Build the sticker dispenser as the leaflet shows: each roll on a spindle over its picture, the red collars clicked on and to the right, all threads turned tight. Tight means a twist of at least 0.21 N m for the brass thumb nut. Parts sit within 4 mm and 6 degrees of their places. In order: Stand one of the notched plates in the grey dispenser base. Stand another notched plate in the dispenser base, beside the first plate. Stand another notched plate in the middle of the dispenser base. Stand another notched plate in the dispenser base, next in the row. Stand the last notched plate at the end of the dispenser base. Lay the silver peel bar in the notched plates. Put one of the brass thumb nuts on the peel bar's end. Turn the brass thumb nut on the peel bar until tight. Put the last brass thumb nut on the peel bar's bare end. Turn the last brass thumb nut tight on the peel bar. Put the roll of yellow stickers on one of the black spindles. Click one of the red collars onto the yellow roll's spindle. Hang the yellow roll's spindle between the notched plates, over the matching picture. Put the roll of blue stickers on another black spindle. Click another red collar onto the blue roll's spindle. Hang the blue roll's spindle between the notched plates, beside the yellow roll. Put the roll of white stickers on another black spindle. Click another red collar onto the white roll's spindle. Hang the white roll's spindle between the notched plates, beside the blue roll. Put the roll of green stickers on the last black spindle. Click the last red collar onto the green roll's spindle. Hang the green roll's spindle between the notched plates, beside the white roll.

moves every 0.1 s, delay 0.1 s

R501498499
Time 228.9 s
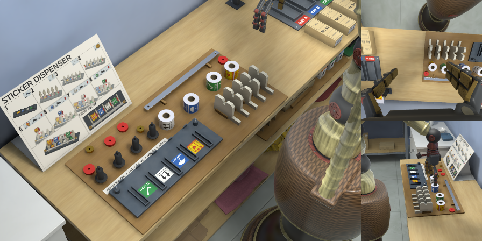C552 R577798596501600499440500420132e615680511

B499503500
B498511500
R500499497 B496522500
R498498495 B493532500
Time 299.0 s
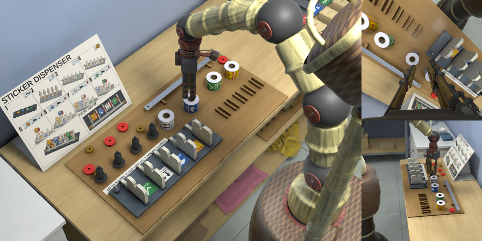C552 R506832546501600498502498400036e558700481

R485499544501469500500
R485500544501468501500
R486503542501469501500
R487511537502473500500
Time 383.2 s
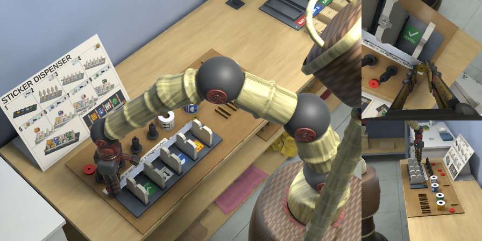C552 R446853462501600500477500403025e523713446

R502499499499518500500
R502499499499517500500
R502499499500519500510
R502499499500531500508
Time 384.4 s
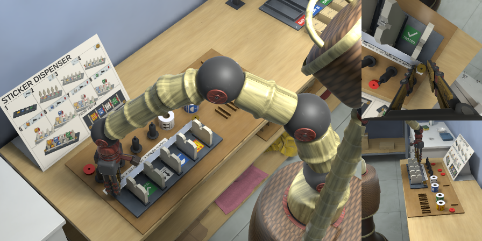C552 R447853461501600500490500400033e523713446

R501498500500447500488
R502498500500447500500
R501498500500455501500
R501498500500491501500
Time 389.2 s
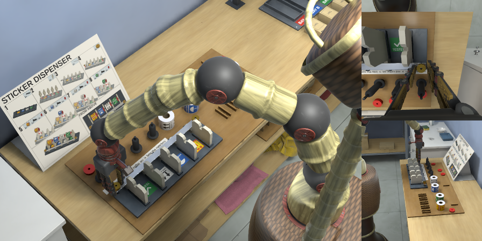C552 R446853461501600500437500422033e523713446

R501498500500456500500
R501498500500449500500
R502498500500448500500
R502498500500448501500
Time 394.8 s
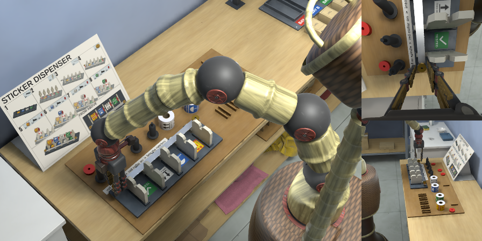C552 R446853461500600500567499426033e523713446

R502498500500552500500
R502498500500552500500
R501498500500552500500
R501498500500552500500
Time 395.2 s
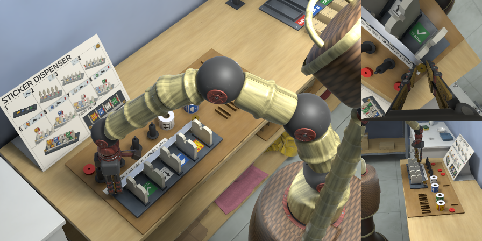C552 R446853462501600500498500400026e523713446

R501498499499552500507
R501498499499552500500
R501498499499545500500
R501498499500510500500
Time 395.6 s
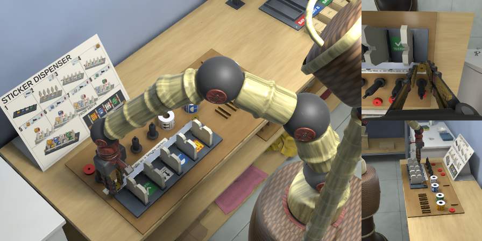C552 R446853462501600500430501429029e523713446

R502498500500471500500
R502498501500452501500
R502498501500448501500
R501498500500447500500
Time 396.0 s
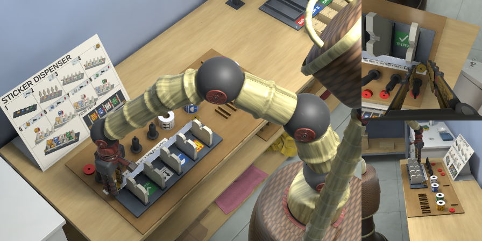C552 R446853461501600500462500407033e523713446

R501498500500447500500
R501498500500448500500
R501498500500448500488
R501498500500448500500
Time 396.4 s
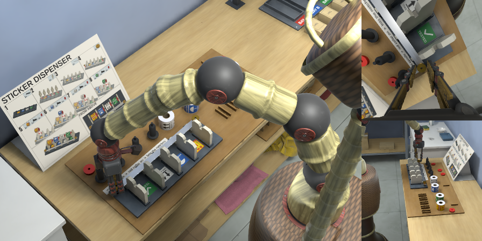C552 R446853461501600500537499407033e523713446

R502498500500451501500
R502498500500469501500
hold
hold
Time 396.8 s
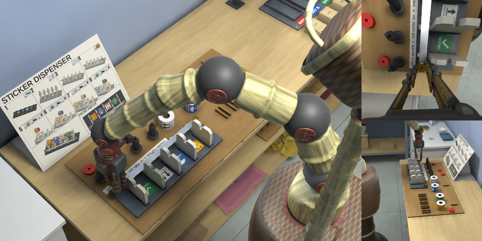C552 R446853461500600500581499442026e523713446

R502498500500500500500
R502498500500500500495
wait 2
R502498500500522500500
R502498500500543500500
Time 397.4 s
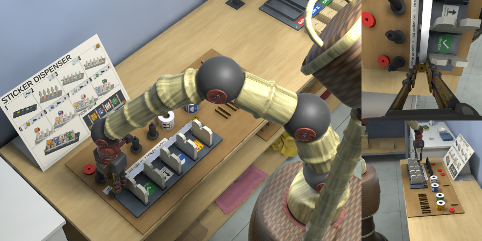C552 R446853461500600500579499439025e523713446

R502498500500551500500
R502498500500552500500
R502498500500553500500
R502498500499553500500
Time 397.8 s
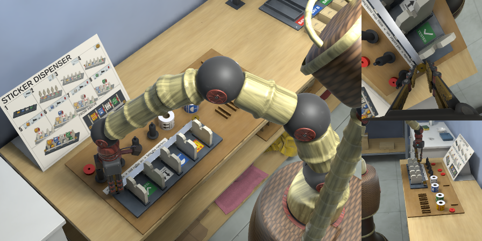C552 R446853462501600500517500401025e523713446

R502498499499552500500
R502498499499552500510
R502498499499553500508
R501498499499546500500
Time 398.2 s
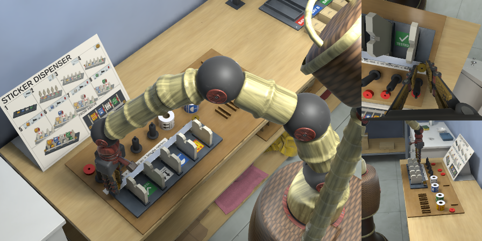C552 R446853462501600500444500417025e523713446

R501498499500510500500
R501498500500471500500
R501498501500451500500
R501498501500448500500
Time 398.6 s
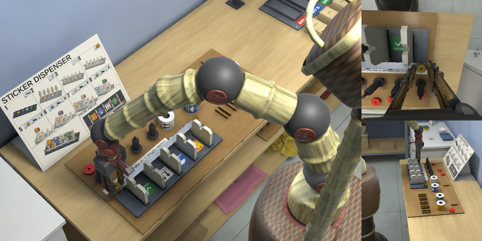C552 R446853461501600500445501416033e523713446

R501498500500448500500
R501498500500447500500
R501498500500447501500
R502498500500448501488
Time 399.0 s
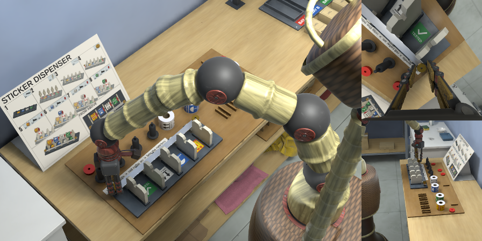C552 R446853461501600500519500402033e523713446

R502498500500448500500
R501498500500455500500
R501499500500491500500
R501498501500529500500
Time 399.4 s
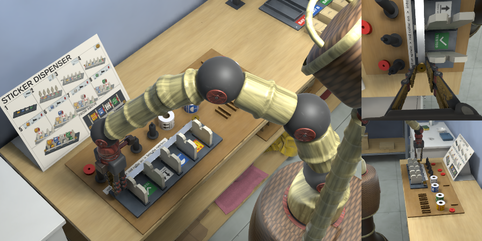C552 R446853461501600500575499434027e523713446

R502498500500548500500
R502498500500552500500
R502498500500553500495
R502498499500553500500
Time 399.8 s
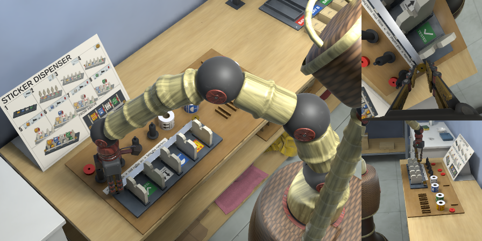C552 R446853462501600500517500401025e523713446

R502498499500552500500
R502498499499552500510
R502498499499552500507
R502498499500546500500
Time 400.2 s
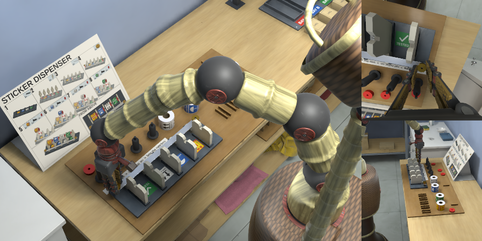C552 R446853462501600500444500417025e523713446

R501498499500510500500
R501498499500471500500
R501498500500451500500
R501498501500448500500
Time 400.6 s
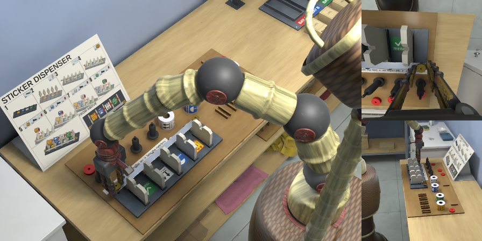C552 R446853461501600500445501416032e523713446

R501498501499448500500
R502498500500448500500
R502498500500448501500
R501498500500447501488
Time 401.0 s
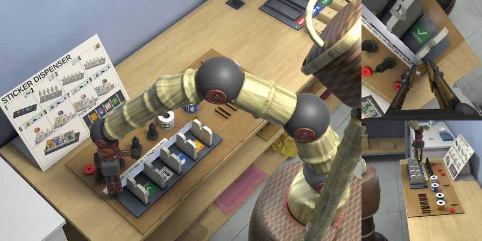C552 R446853461501600500519500402033e523713446

R501498500500447500500
R501498500500455500500
R501498500500491500500
R502498501500529500500
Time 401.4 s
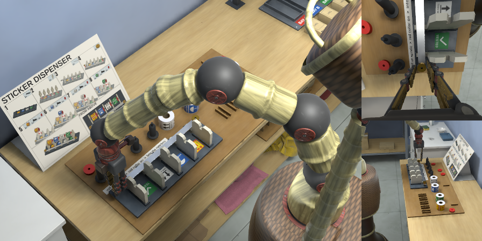C552 R446853461501600500575499434032e523713446

R502498500500548500500
R502498500500552500500
R502498500500553500500
R502498499500553500500
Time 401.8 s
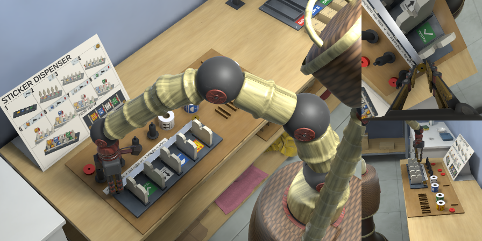C552 R446853462501600500517500401026e523713446

R502498499500552500500
R502498499500552500510
R502498499499552500507
R501498499499545501500
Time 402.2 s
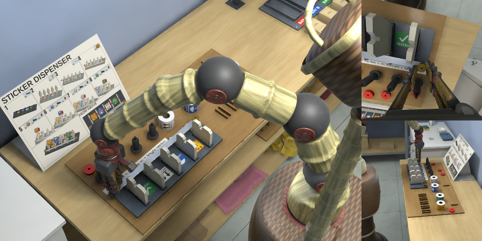C552 R446853462501600500444501417026e523713446

R501498499500510501500
R501498499500471500500
R501498500500451500500
R501498501500448500500
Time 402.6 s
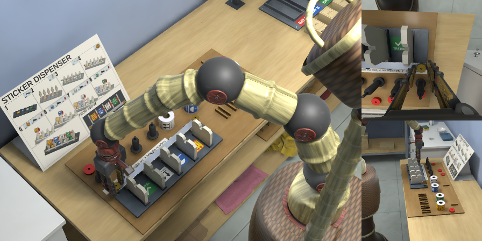C552 R446853461501600500446501416033e523713446

R502498501500448500500
R502498500500448500500
R501498500500448500500
R501498500500448500488
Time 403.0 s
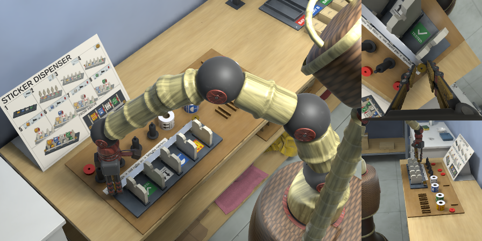C552 R447853461501600500519500402033e523713446

R501498500500448500500
R501498500500451500500
R501498500500469501500
R502498500500488501500
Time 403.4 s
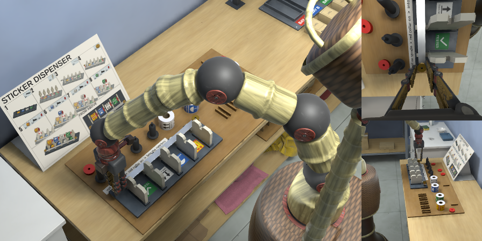C552 R446853461501600500579499438027e523713446

hold
hold
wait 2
R502498500500522500500
R502498500500543500500
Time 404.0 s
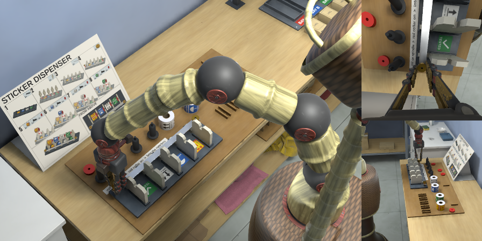C552 R446853461500600500581500442025e523713446

R502498500500552500500
R502498500499552500500
R502498500499552500500
R502498499499552500500
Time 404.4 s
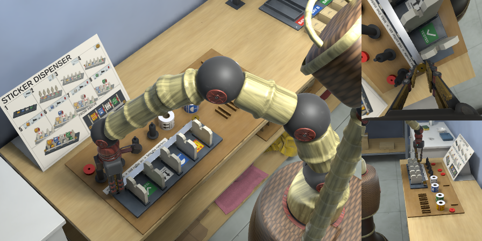C552 R446853462500600500526500403025e523713446

R502498499499552500500
R502498499499552500510
R501498499499552500508
R501498499499546500500
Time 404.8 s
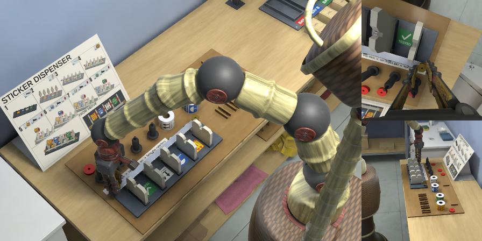C552 R446853462501600500452501412025e523713446

R501498499499510500500
R501498499500471500500
R501498500500451500500
R501498500500448500500
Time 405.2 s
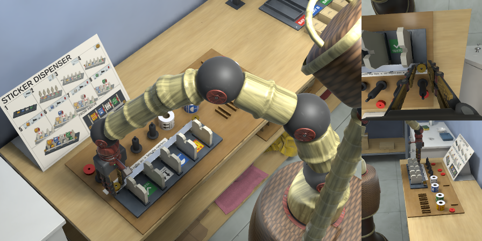C552 R446853461501600500438501422033e523713446

R501498501500448500500
R501498501500448500500
R501498500500448500500
R501498500500448500488
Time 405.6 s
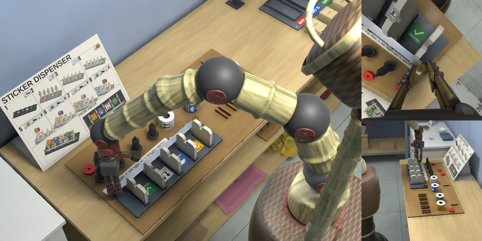C552 R446853461501600500509500400033e523713446

R502498500500447501500
R502498500500454501500
R502498500500490500500
R501498500500529500500
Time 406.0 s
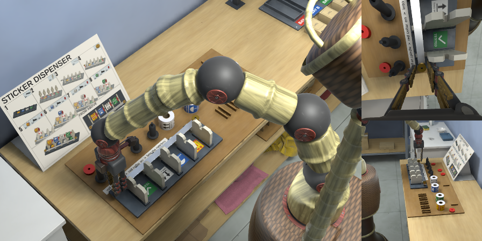C552 R446853461500600500574500433033e523712446

R501499500500549500500
R502498500499553500500
R502498500499553500500
R502498499500552500495
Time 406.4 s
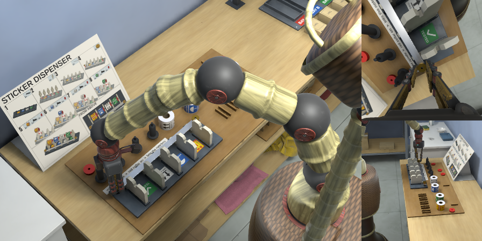C552 R446853462501600500526500403026e523713446

R502498499500552500500
R502498499499552500510
R501498499499552500507
R501498499499545500500
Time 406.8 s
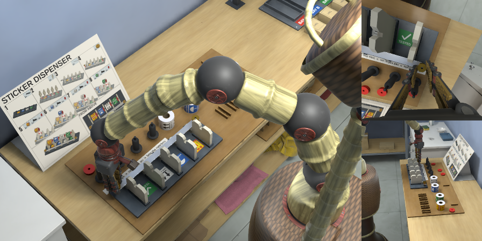C552 R446853462501600500452501412025e523713446

R501498499500510500500
R501498500500471500500
R501498500500452500500
R501498501500448501500
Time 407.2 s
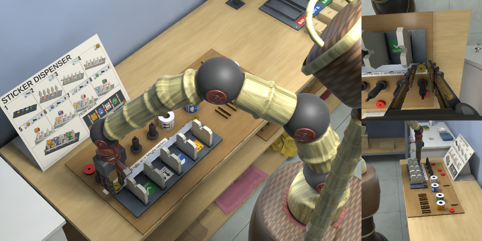C552 R446853461501600500438501422032e523713446

R502498501500447501500
R502498500500448500500
R501498500500448500500
R501498500500448500488
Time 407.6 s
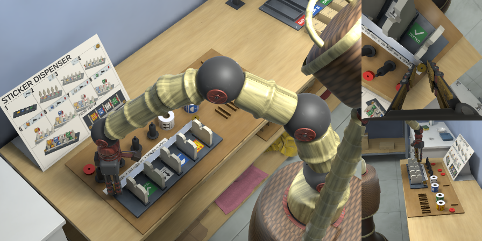C552 R447853461501600500509500400033e523713446

R501498500500448500500
R502498500500455500500
R502498500500490500500
R502498500500529500500
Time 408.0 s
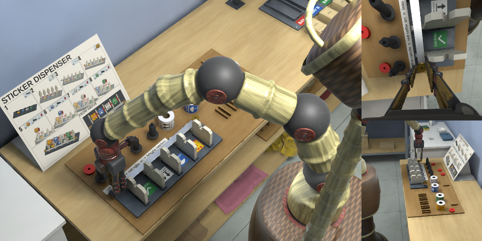C552 R446853461501600500573499432027e523713446

R502498500500548500500
R502498500500552500500
R502498500500553500500
R502498499500553500500
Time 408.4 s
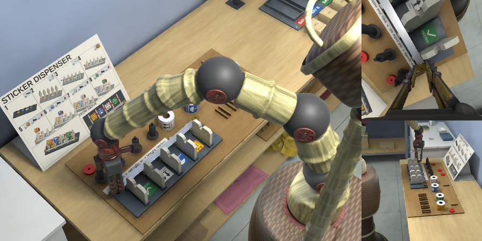C552 R446853462501600500526500404025e523713446

R502498499500552500500
R501498499500552500510
R501498500500500500507
hold
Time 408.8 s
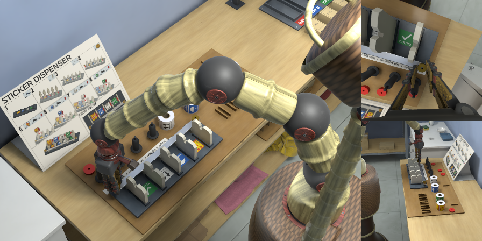C552 R447853462501600500452501412026e523713446

hold
hold
hold
R502498500500501500484
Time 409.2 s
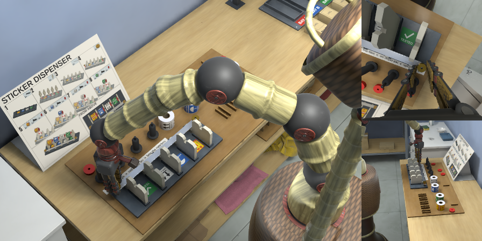C552 R446853462501600500469501405033e523713446

R502498500499507501500
R502498500499512501500
R502498500499511501500
R501498500500507501500
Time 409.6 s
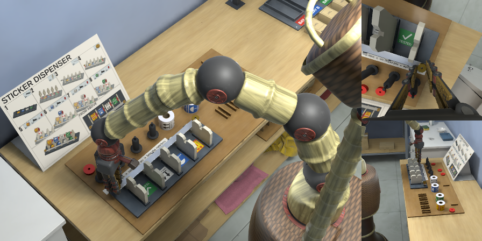C552 R447853462501600500461500408026e523713447

hold
R501498500500501500500
hold
hold
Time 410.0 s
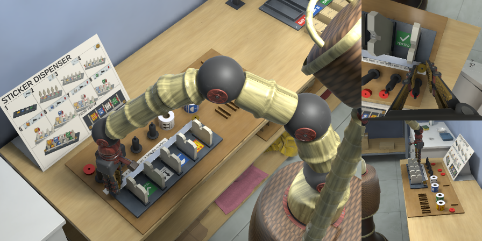C552 R447853462500600500455500411025e523713447

R501498500500509500500
R501498500500517500500
R501498500500513500500
hold
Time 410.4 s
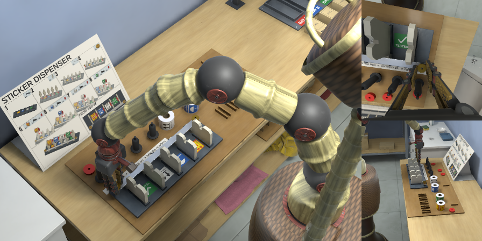C552 R447853462501600500445500417025e523713447

hold
R500498500500510501500
R500498500500517501500
R500498500500513500500
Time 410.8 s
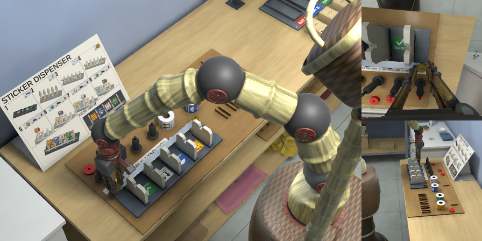C552 R447853462501600500438500422025e523713446

hold
R500498501
R500498501500501501500
hold
hold
